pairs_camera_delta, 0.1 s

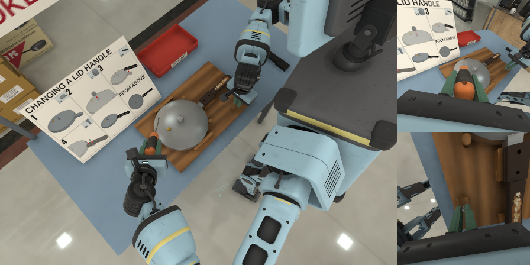R 159 -120 1018, 1 35 94, -73 -64 24, 8. L -146 37 782, 1 -60 80, 100 -1 -2, 33. Base. Camera 952, 0 -35 -94

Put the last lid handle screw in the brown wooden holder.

R: position x=+1 y=+0 z=+2 grip=-8 | L: position x=+0 y=+0 z=+0 rotation rx=+0.1 ry=+0.0 rz=+0.0 grip=-32 | base forward=+0 left=+0 turn_left=+0.0
